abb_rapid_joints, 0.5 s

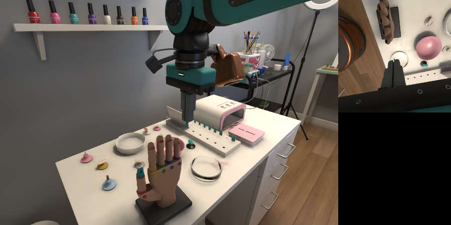R joints 7 5 96 0 79 85, 699 -84 245, 1 0 -100, 100 -5 1, 1. Camera 440 208 435, 68 -60 -42, -67 -74 -1
MoveAbsJ [7.4,4.6,96.2,-0.2,78.7,85.5], vmax, fine, tool0;
g_MoveTo 0.7;

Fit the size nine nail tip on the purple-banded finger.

MoveAbsJ [3.7,3.5,97.6,0.0,78.9,94.7], vmax, fine, tool0;
g_MoveTo 0.0;
